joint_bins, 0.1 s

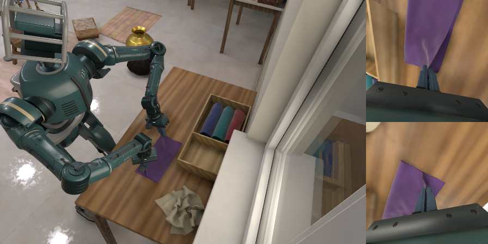R joints 85 18 -106 93 86 -71 -51, 434 -26 37, -2 4 -100, -80 -60 -1, 2. L joints 80 51 -105 122 50 -68 167, 432 178 44, 38 -3 -93, -92 7 -38, 2. Torso joints 368. Base. Camera 780 -563 1102, -21 62 -76, 92 39 6

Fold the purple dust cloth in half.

129 126 123 127 129 131 126 7 117 130 136 129 120 126 127 7 128 128 128 128
